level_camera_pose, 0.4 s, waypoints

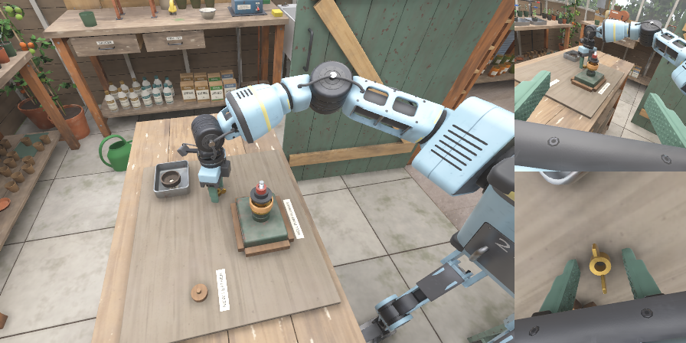R -115 580 491, 1 100 -2, 12 2 99, 50. L 310 312 -33, -57 7 82, 82 0 57, 110. Base. Camera 604, 0 71 70, 100 -1 0
R471645373501600498512502599050 L578578242443507582582500557110 B500500500

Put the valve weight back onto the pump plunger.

R471645373501600498512502599004
